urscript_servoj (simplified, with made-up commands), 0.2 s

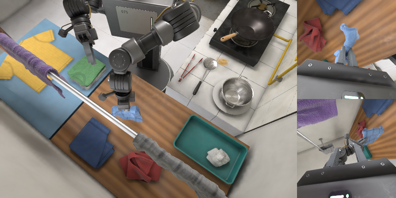R joints 153 30 -111 132 -47 -15 80, 502 -80 1173, 79 44 -42, -37 -20 -91, 45. L joints 131 -2 -129 81 -55 37 -81, 600 56 973, 17 1 -98, -94 -28 -17, 8. Torso joints 577. Base. Camera 841 224 1751, -37 -9 -93, -22 98 -1
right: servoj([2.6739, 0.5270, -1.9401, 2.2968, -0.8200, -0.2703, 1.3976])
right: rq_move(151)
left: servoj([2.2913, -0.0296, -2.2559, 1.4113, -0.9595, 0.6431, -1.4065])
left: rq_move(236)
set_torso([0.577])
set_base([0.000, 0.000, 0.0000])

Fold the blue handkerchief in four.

left: servoj([2.2811, -0.0255, -2.2675, 1.3988, -0.9248, 0.6201, -1.5635])
left: rq_move(244)
set_base([0.000, 0.000, -0.0001])
